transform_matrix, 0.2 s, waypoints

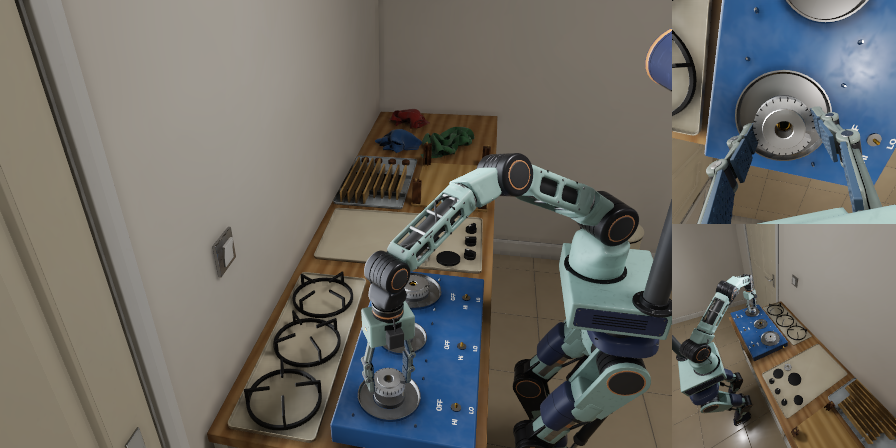R 492 446 977, -1 0 -100, -86 -50 1, 69. Base. Camera 339 1294 1886, 24 -82 -51, -97 -25 -5
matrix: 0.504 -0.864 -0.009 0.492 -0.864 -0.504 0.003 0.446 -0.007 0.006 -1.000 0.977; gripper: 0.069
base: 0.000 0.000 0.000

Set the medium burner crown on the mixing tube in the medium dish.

matrix: 0.509 -0.861 -0.006 0.492 -0.861 -0.509 0.011 0.449 -0.013 0.000 -1.000 0.977; gripper: 0.060
